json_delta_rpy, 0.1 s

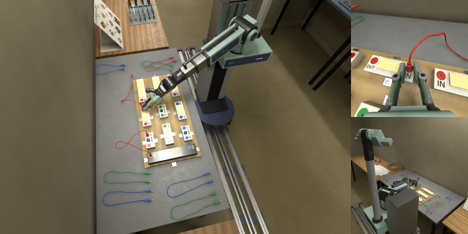R 305 -703 61, 21 -79 -58, -97 -25 0, 20. Base. Camera 1033 -663 1096, -50 12 -86, 22 98 0

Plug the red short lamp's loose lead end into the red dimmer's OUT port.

{"arm": {"position": {"x": -1.2, "y": 4.3, "z": 5.2}, "rotation": {"roll": -0.3, "pitch": -0.2, "yaw": 0.0}, "grip": 0.28}}
